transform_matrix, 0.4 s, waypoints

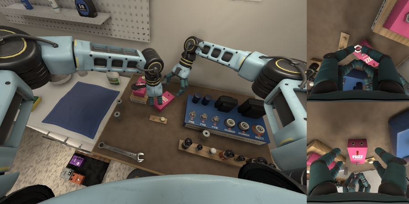R 520 -145 82, -29 35 -89, -77 -63 0, 78, tips 19 -47 131, 19 47 131, -19 47 131, -19 -47 131. L 441 -46 95, 0 -8 -100, 100 -1 0, 11, tips 19 14 130, 19 -13 130, -19 -6 128, -19 5 127. Base. Camera 126 -7 551, 56 -5 -83, -9 -100 0
right matrix: 0.566 -0.773 -0.286 0.520 -0.687 -0.635 0.353 -0.145 -0.454 -0.004 -0.891 0.082; gripper: 0.078; thumb: 0.019 -0.047 0.131; index: 0.019 0.047 0.131; middle: -0.019 0.047 0.131; ring: -0.019 -0.047 0.131
left matrix: 0.008 1.000 -0.004 0.441 0.997 -0.009 -0.081 -0.046 -0.081 -0.004 -0.997 0.095; gripper: 0.011; thumb: 0.019 0.014 0.130; index: 0.019 -0.013 0.130; middle: -0.019 -0.006 0.128; ring: -0.019 0.005 0.127
base: 0.000 0.000 0.000

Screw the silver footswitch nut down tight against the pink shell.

right matrix: 0.567 -0.773 -0.286 0.520 -0.687 -0.634 0.353 -0.145 -0.454 -0.004 -0.891 0.082
left matrix: -0.661 0.749 0.057 0.458 0.746 0.663 -0.062 -0.058 -0.084 0.002 -0.996 0.094; gripper: 0.000; thumb: 0.019 0.003 0.126; index: 0.019 0.005 0.122; middle: -0.019 0.004 0.123; ring: -0.019 -0.004 0.123
